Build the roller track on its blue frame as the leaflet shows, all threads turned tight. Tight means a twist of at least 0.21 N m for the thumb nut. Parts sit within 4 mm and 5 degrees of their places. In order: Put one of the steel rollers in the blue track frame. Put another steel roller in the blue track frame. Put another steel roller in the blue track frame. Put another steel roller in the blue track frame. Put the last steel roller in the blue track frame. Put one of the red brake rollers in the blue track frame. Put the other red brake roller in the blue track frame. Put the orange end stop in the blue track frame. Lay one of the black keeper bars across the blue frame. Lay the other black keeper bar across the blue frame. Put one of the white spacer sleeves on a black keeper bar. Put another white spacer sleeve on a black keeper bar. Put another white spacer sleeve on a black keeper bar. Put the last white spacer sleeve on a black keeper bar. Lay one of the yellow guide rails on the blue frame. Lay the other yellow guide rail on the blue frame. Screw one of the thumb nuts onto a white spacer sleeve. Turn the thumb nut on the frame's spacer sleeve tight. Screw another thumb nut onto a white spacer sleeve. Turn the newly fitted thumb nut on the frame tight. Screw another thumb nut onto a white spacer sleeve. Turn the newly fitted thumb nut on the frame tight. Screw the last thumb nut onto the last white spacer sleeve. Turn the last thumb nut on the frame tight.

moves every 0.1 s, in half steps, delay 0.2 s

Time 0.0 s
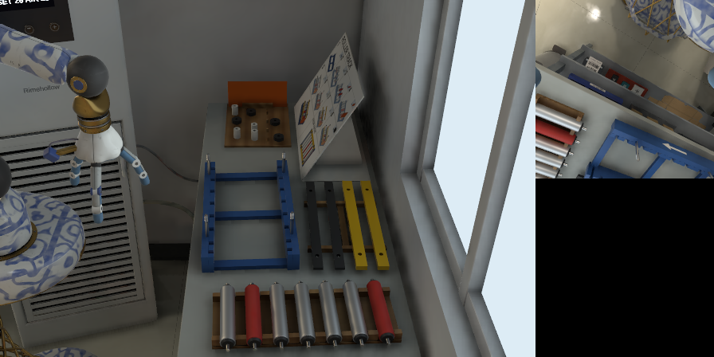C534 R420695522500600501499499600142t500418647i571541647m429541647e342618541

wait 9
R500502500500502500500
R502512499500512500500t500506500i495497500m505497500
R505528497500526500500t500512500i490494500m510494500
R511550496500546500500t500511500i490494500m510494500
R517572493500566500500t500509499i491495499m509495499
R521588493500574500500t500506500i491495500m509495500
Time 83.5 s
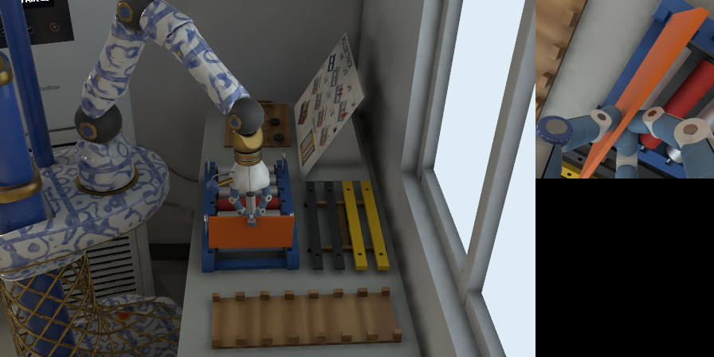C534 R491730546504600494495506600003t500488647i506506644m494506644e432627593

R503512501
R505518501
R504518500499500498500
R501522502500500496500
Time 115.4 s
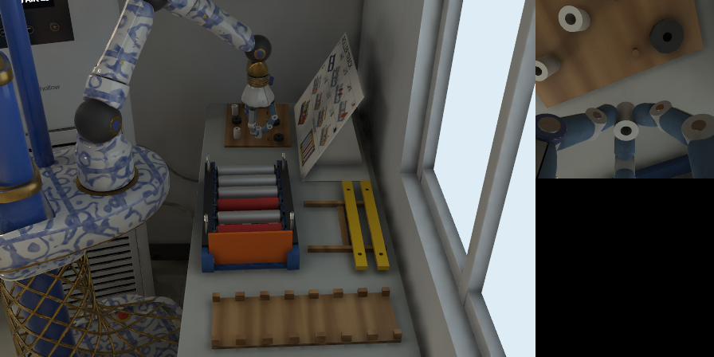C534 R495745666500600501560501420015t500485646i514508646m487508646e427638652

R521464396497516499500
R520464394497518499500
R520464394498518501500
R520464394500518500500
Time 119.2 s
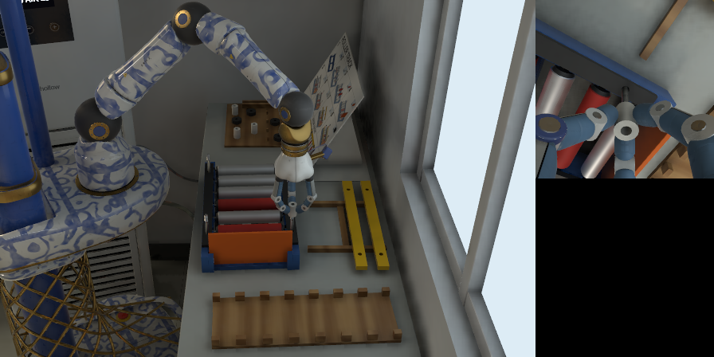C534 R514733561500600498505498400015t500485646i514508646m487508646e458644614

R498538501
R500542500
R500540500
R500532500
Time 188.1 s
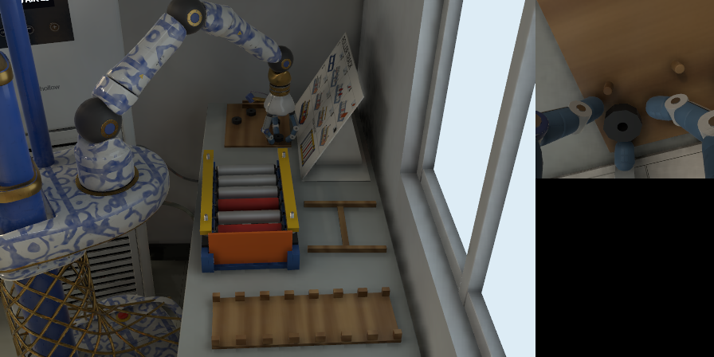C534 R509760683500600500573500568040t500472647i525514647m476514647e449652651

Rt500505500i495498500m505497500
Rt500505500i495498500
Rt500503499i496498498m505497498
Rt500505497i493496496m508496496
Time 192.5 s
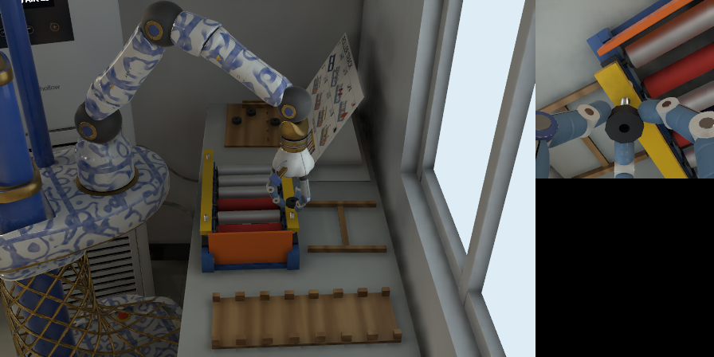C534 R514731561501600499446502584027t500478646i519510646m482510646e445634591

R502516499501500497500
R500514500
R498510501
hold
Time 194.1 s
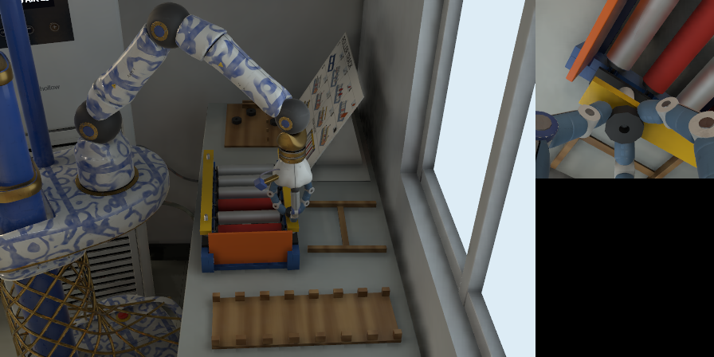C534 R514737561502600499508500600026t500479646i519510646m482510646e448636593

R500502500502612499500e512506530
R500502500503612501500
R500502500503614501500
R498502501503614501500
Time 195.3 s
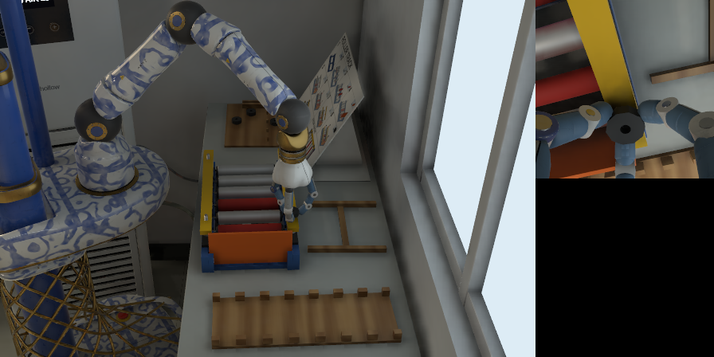C534 R514736561502600499550498414026t500480646i519510646m483511646e456641610

R500504500502612499500e518522531
R498504501502612499500
R498504501503612501500
R498504501503612501500
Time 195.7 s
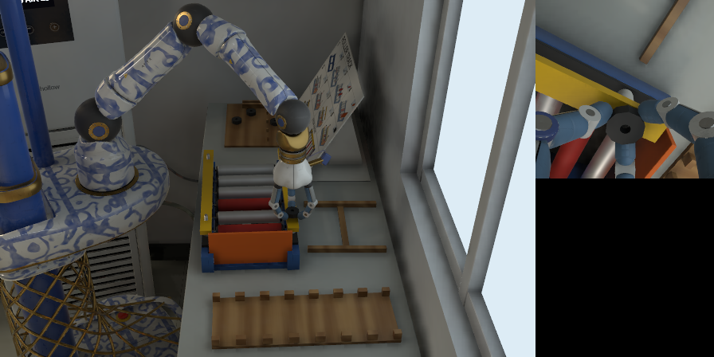C534 R514736561502600499472500404026t500480646i519511646m483511646e459645615

R498504501503612501500
R498504501501614502500e519530529
R498504501501612502500
R498504501503612501500
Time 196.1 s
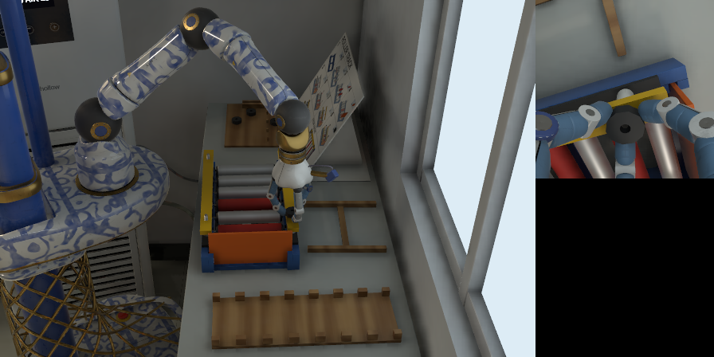C534 R514736561502600499416501445026t500479646i519510646m483510646e462650620

R498504501503606501500
R498504501501568502500
R498504501500526500500
hold
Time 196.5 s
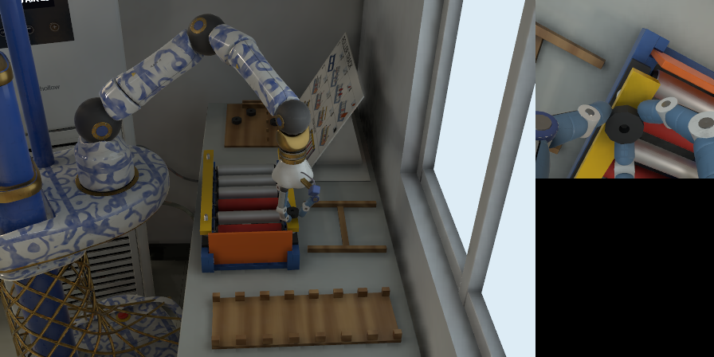C534 R514736561502600499401502511026t500479646i519510646m483510646e465655624

hold
R500500500500500500500i489498496m509493495
hold
hold
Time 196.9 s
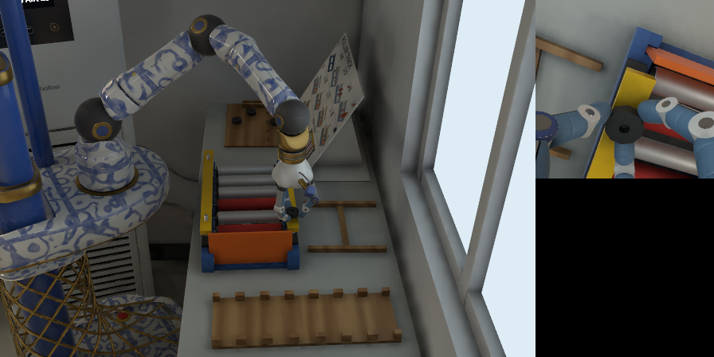C534 R514736561503600499401503513026t500479646i519510646m482510646e465655624

hold
R498502501500496500500t500507497i492497497m508494496
R498504501501492502500t500503499i496499499m504497499
R498504501501482502500t500499500i501500500m500501500
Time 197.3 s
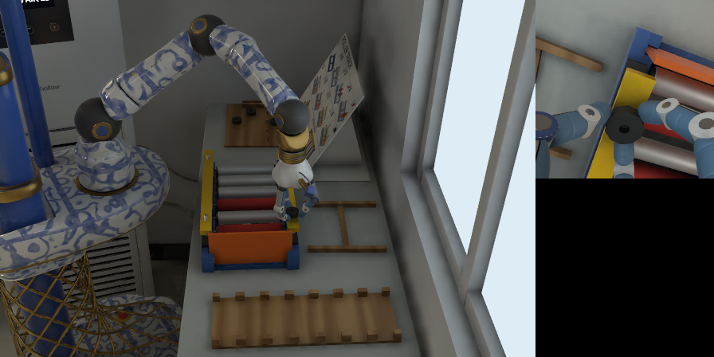C534 R514736560503600499401503511026t500479646i518511646m482509646e465654624

R498504501500468500500t500499500i501501500m499501500
R498504501500436500500t500499500i502501500m499502500
R498502501498404501500t500499500i502501500m498502500
R500500500497388499500t500497499i504502500m496503500
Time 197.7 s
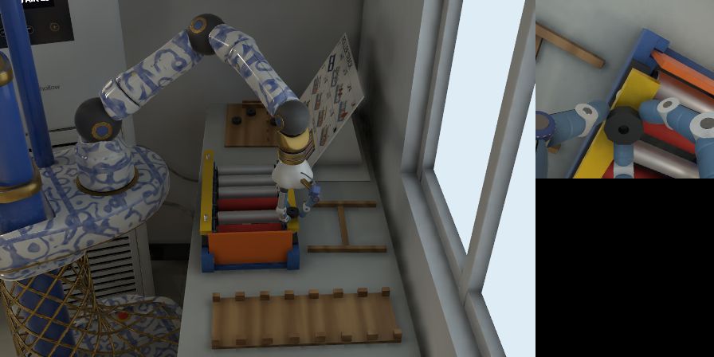C534 R514737561502600500403502477030t500476647i519512646m480510646e464653622

R500498500497386499500i505502500m496503500e485476478
R501498502499386498500t500498500
R502500499500386500500i502501500
R502498499497384499500t500499501i500500501
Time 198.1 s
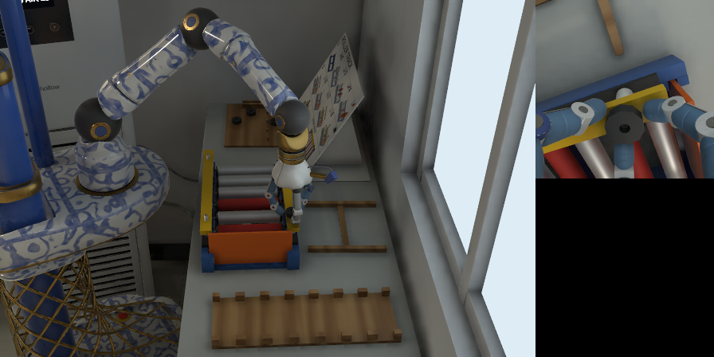C534 R514737561502600499442501419037t500474646i523514646m477513646e460647618

R500498500497384499500m500501501
R498498501497386499500t500499500
R500500500498386501500e489486476
R502500499498386501500
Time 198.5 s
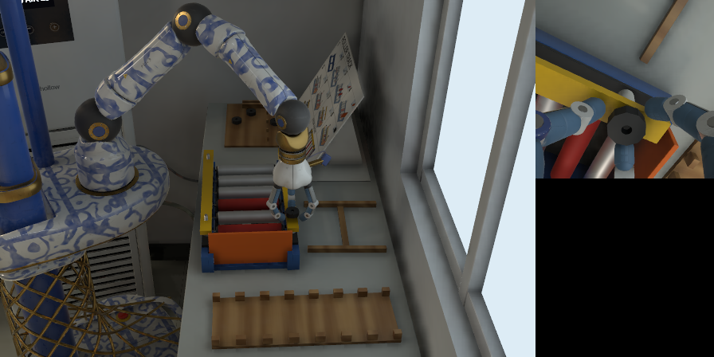C534 R514737561502600499521499402039t500473647i524514647m476514647e457643612

R502498499498386501500
R502498499499386498500
R504498500499386498500m503503500
R500500500497386499500m502502500
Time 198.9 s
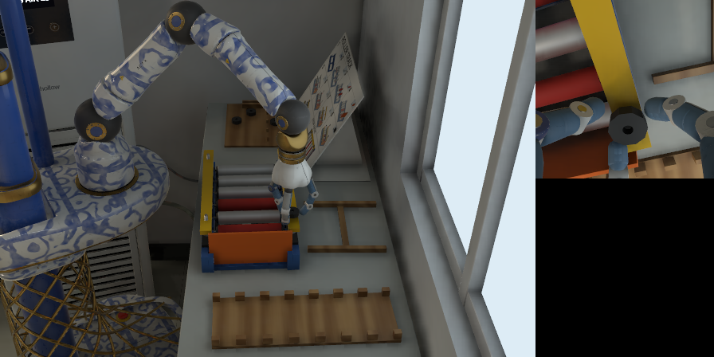C534 R514737561502600500591498458039t500472646i524514647m476513647e454640606

R500500500497386499500m501501500
R500498500498386501500
R500498500497386502500
R499498498497386499500
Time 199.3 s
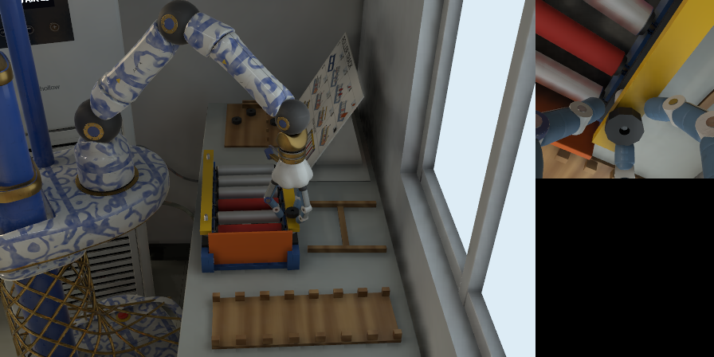C534 R514737561502600500596498529039t500472646i524514647m477514647e451638600

R500500500497386499500e491496480
R500500500498386501500
R501500502498386501500
R499498498498386501500
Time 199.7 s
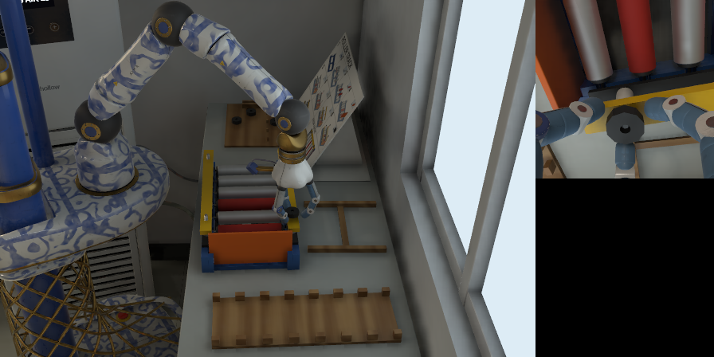C534 R514737561502600499544500590039t500472646i524514647m477514647e449637596

R499498498497394499500
R500500500497432499500
R500500500500472500500
hold
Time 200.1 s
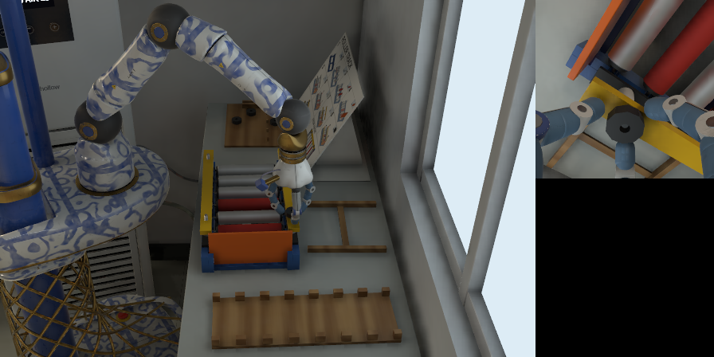C534 R514737561502600499474501597039t500472646i524514647m477514647e447636591

hold
R498498501500502500500t500502500i497498500m503498500
R500498500500504500500t500508500i495497500m505497500
R500498500500506500500t500510500m505497500
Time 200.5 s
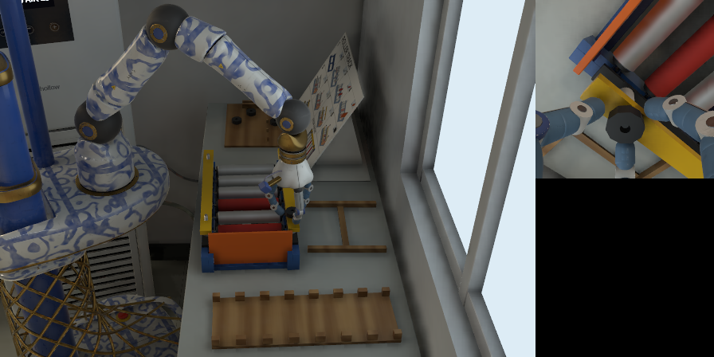C534 R514737561502600500474501596036t500474646i522513647m478513647e447636591

R500500500500510500500t500505500i495497500m505497500
R500500500500520500500t500499500i495497500m501499500
R498500501500536500500t500504498i496498498m504497498
R500502500502568499500t500508497i493496496m508495496
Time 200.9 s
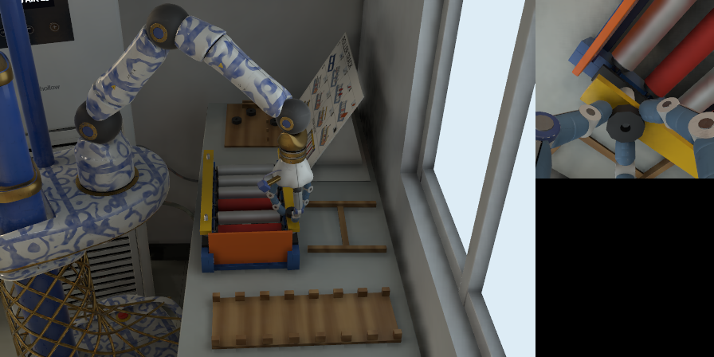C534 R514736561502600500481501598028t500478647i519511648m481512648e447636591

R500502500502598499500i492497496m509494496
R500500500503612501500t500508497m508494496
R501500502503614501500t500508497i490496496m509493496e515506531
R501500502503614501500t500509496i489495495m510493495
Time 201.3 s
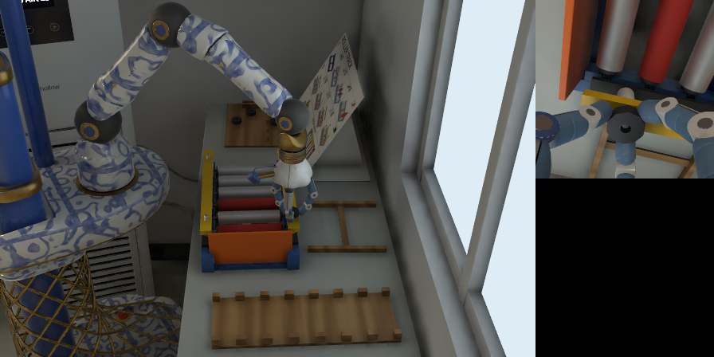C534 R514737560502600499542500591026t500479647i519510647m482511647e449636595

R499500503502614499500t500510496m510492495
R500500500502614499500
R500500500502614499500t500509496
R501500502503614501500i489494495
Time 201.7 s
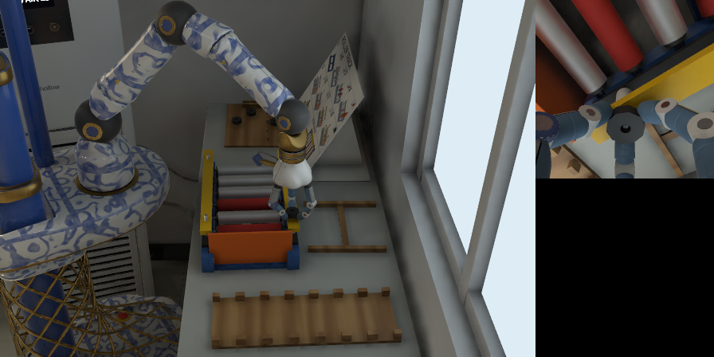C534 R514737560502600499598498520025t500480646i518510646m482510647e451638601

R500500500503614501500
R500500500502614499500
R500500500502614499500e515514531
R500502500502614499500
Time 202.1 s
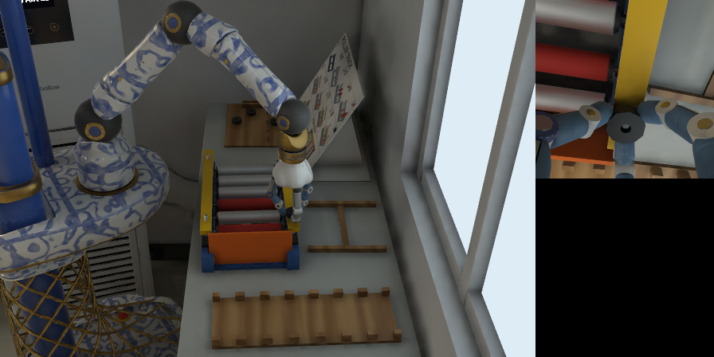C534 R514737561502600499587498451025t500480646i518510646m482510647e454639606

R500502500502614499500
R500502500502614499500
R500502500503614501500
R500502500503616501500
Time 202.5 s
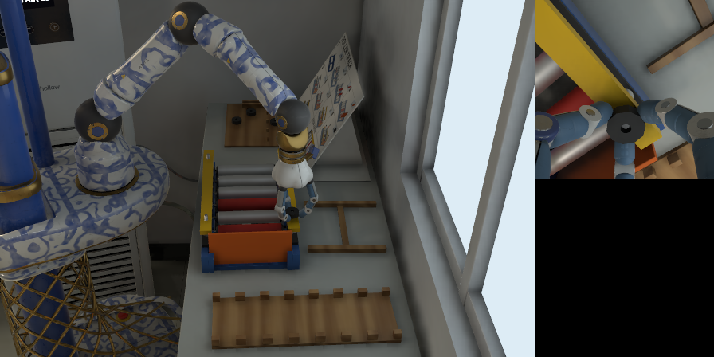C534 R514737561502600499513499401025t500480646i518510647m482510647e457643612

R499502498502616499500e518524531
R499502498502614499500
R497502499503614501500
R497502499503614501500
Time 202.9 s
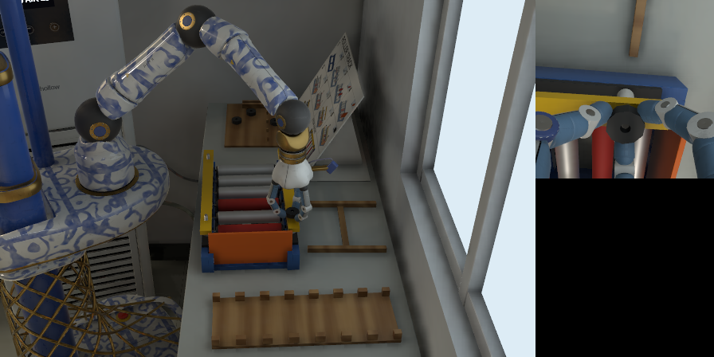C534 R514736561502600499436501424025t500479646i518510646m482510646e460647618

R497502499501614502500
R497502499501614502500
R497502499503608501500e517530522
R497502499500570500500
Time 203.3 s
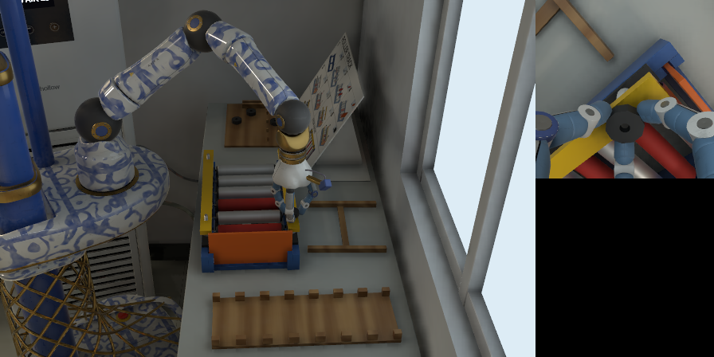C534 R514736561502600499401502485025t500479646i518509646m482510646e464652622

hold
R497502499500504500500
hold
Rt500508498i492496497m508496497
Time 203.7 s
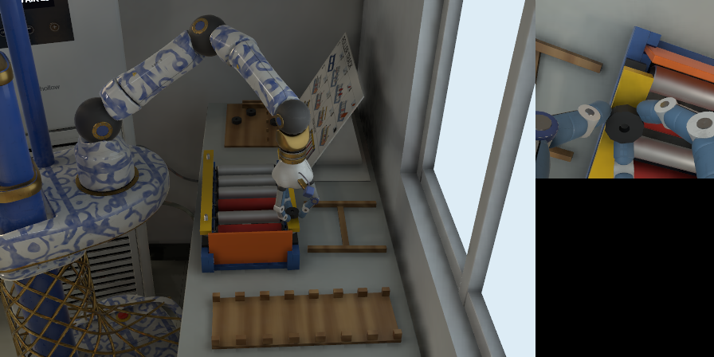C534 R514736561502600499401503516025t500479646i518509646m482509646e465655625

R497502499501496502500t500503499i497499499m503499499
R497502499501492502500t500499500i501500500m499500500
R498502501500482500500i501501500m499501500
R498502501500468500500t500498500i502501500m499501500
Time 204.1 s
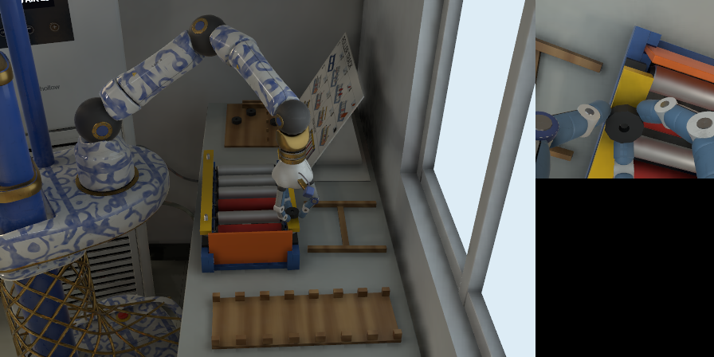C534 R514736561502600499401502514027t500478647i519510647m481510647e465655624

R500502500498438501500i502501500m498502500
R502500499498410501500t500496499i504503500m495503500
R500500500497396499500i505503500m495504500
R500500500499394498500i505503500m496504500
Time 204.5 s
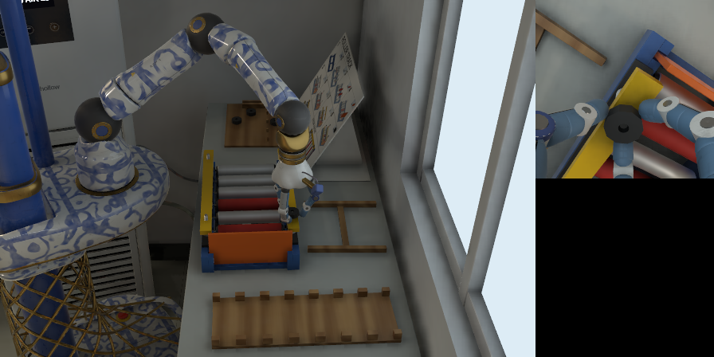C534 R514737561502600499407501464035t500474647i522512646m478511646e463652622

R500498500500394500500t500499500i503502500m499502500e486480480
R502498499498394501500
R500498500497394499500i499500500
R499498498497394499500
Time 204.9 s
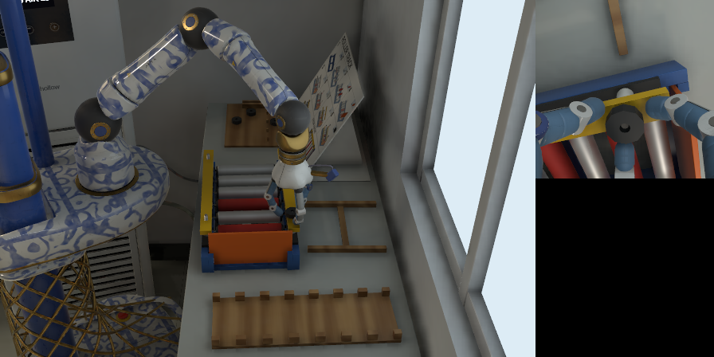C534 R514737561502600499458500409041t500472646i525514646m475514646e460647617

R500498500500394500500
R500500500500394500500
R500500500497394499500
R500498500497394499500
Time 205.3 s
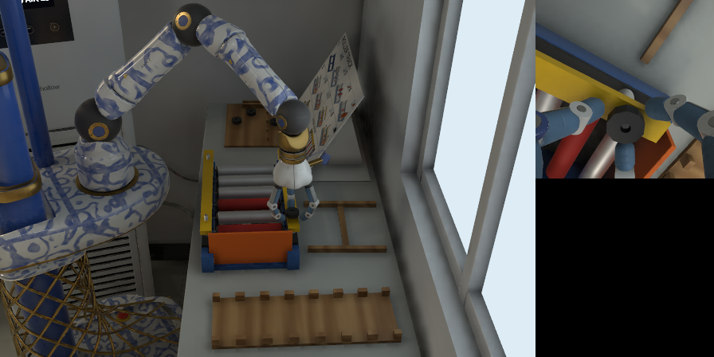C534 R514737561502600500524499403040t500472646i524514646m476514646e457643611

R500498500498394501500
R500498500498394501500e491490480
R500498500498394501500
R500500500497394499500
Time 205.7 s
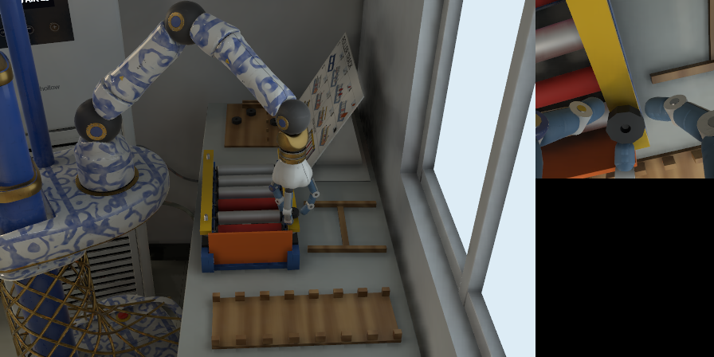C534 R514737561502600499585498447040t500472646i524514646m476514646e454640606

R500500500499394498500
R500498500498394501500
R500498500498396501500
R502500499498394501500
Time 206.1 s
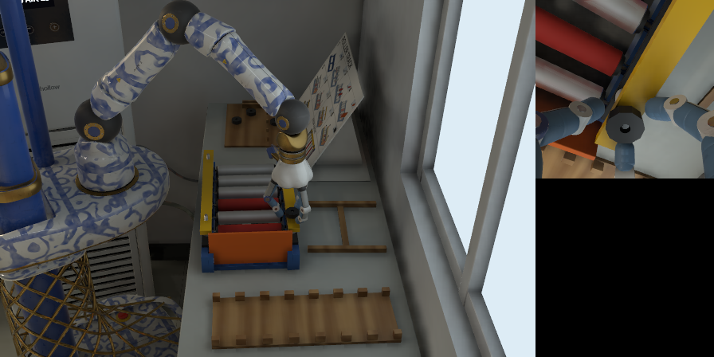C534 R514737561502600499598498521040t500472646i524514646m476514646e452638601

R500500500497394499500
R500498500497394499500
R498498501498394501500
R500498500498394501500
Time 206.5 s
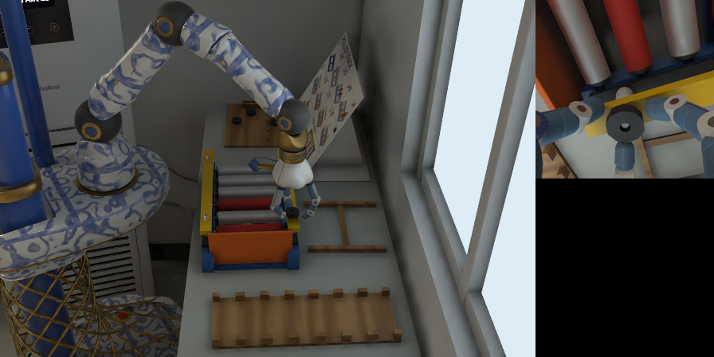C534 R514737561502600499548500588040t500472646i524514646m476514646e449636596

R500500500498394501500
R500500500497402499500e494498485
R500500500497438499500
R501498502500476500500
